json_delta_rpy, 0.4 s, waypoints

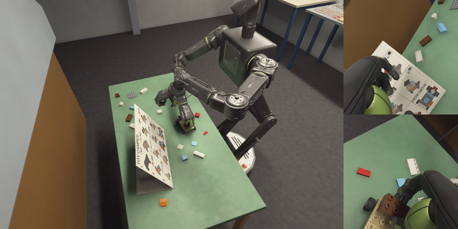R 377 77 814, 1 0 -100, -13 99 -1, 25, tips 15 27 124, 23 67 125, 7 67 126, -10 43 55, -22 42 51. L 517 74 1009, 0 0 -100, -86 50 0, 40, tips 15 -9 115, 15 -85 117, 7 -44 74, -10 -40 66, -21 -39 60. Base. Camera 696 921 1773, -17 -70 -69, -96 29 -5

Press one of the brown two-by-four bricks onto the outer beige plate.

{"right": {"position": {"x": -1.0, "y": -0.5, "z": -6.7}, "rotation": {"roll": 1.3, "pitch": 0.1, "yaw": 0.0}, "grip": 0.11, "thumb": {"thumb_x": 3.4, "thumb_y": 33.0, "thumb_z": -13.0}, "index": {"index_x": -1.6, "index_y": -17.9, "index_z": -6.0}, "middle": {"middle_x": -1.0, "middle_y": -17.7, "middle_z": -7.1}, "ring": {"ring_x": -0.1, "ring_y": 0.2, "ring_z": -0.1}, "little": {"little_x": 0.3, "little_y": 0.0, "little_z": -0.1}}, "left": {"position": {"x": -0.1, "y": 0.4, "z": 0.0}, "grip": 0.42, "thumb": {"thumb_x": 0.1, "thumb_y": 0.2, "thumb_z": 0.1}, "index": {"index_x": 0.0, "index_y": 0.1, "index_z": 0.0}, "middle": {"middle_x": 0.0, "middle_y": -0.2, "middle_z": -0.8}, "ring": {"ring_x": 0.0, "ring_y": 0.0, "ring_z": -0.3}, "little": {"little_x": -0.6, "little_y": -0.1, "little_z": -0.7}}}
